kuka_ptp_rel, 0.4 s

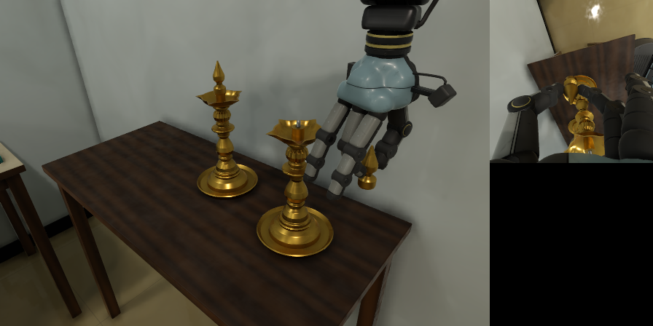R joints 38 57 39 97 -50 44 -155, 748 -132 235, 1 -1 -100, -100 -1 -1, 22, tips 0 -25 175, 30 103 173, 0 20 178, -30 99 175. Torso joints 697. Camera 345 -462 522, 40 77 -50, 88 -48 -4

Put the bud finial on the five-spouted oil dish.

PTP_REL {A1 0.60, A2 -7.41, A3 4.34, A4 4.88, A5 3.15, A6 3.00, A7 -1.09}
GRIP(6.8)
SET_index({index_x 0.0, index_y -5.5, index_z 2.3})
SET_ring({ring_x 0.0, ring_y -3.0, ring_z 1.3})
